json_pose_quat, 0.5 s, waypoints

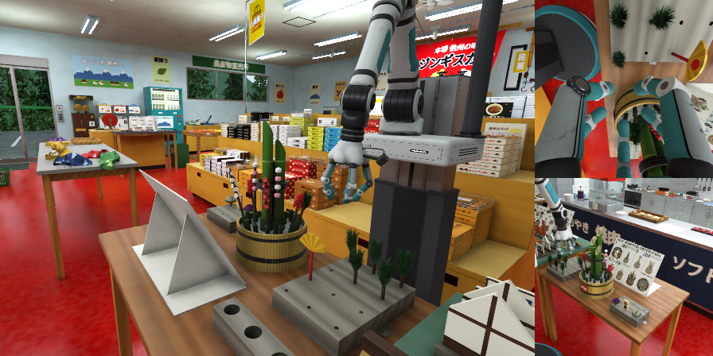R 452 79 975, 4 -8 -100, 61 -79 8, 54, tips 0 -35 147, 33 -11 146, 20 28 146, -21 28 146, -33 -11 147. Base. Camera 1084 580 1190, -58 -78 -22, -80 59 2
{"arm": {"position": [0.452, 0.079, 0.975], "rotation": [0.042, 0.946, 0.322, 0.005], "gripper": 0.054, "thumb": [0.000, -0.035, 0.147], "index": [0.033, -0.011, 0.146], "middle": [0.020, 0.028, 0.146], "ring": [-0.021, 0.028, 0.146], "little": [-0.033, -0.011, 0.147]}, "base": [0.000, 0.000, 0.000]}

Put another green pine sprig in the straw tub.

{"arm": {"position": [0.446, 0.118, 0.930], "rotation": [0.001, 0.952, 0.307, 0.000], "index": [0.034, -0.010, 0.146], "middle": [0.020, 0.029, 0.146]}}
